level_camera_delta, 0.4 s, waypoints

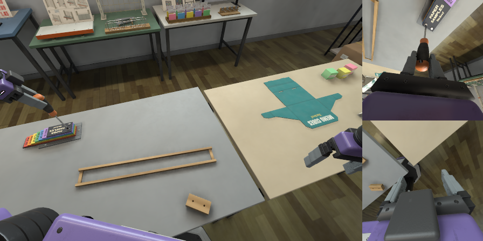R 415 430 181, 0 100 0, 98 0 -19, 94. L -504 404 406, 30 92 24, -61 -1 79, 33. Base. Camera 1449, 0 78 62, 100 0 0

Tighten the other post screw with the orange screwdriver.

R499500501500500500500 L498505503499587500467
